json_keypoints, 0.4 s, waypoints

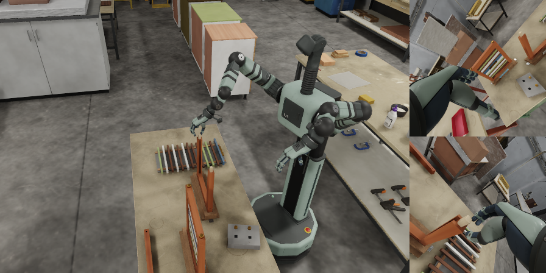R 582 -241 344, 7 -1 -100, 95 -31 7, 24, tips 13 21 105, 20 57 106, 5 58 105, -9 34 55. L 539 383 576, 0 0 -100, -95 33 0, 81, tips 13 10 103, 18 -89 104, 3 -89 105, -11 -90 102. Base. Camera 1321 995 1422, -43 -67 -61, -85 53 2
{"right": {"points": [574.2, -239.9, 463.6, 561.5, -234.2, 342.4, 602.9, -247.8, 345.3], "thumb": [12.6, 20.8, 104.7], "index": [20.1, 56.6, 105.6], "middle": [5.4, 57.5, 105.4], "ring": [-8.6, 33.8, 55.2]}, "left": {"points": [539.6, 382.5, 695.9, 491.5, 399.2, 576.2, 586.6, 366.3, 575.7], "thumb": [12.6, 10.3, 103.3], "index": [17.8, -89.0, 104.3], "middle": [3.4, -89.5, 105.3], "ring": [-10.6, -90.1, 102.1]}, "base": [0.0, 0.0, 0.000]}

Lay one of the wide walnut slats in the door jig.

{"right": {"points": [547.3, -320.6, 351.3, 543.0, -317.7, 230.4, 574.1, -327.0, 233.4], "thumb": [12.6, 26.7, 104.1], "index": [19.6, 52.5, 105.0], "middle": [5.4, 52.9, 104.9], "ring": [-8.5, 33.8, 55.3]}, "left": {"points": [539.8, 381.2, 696.3, 491.7, 397.9, 576.5, 586.8, 365.1, 576.0]}}
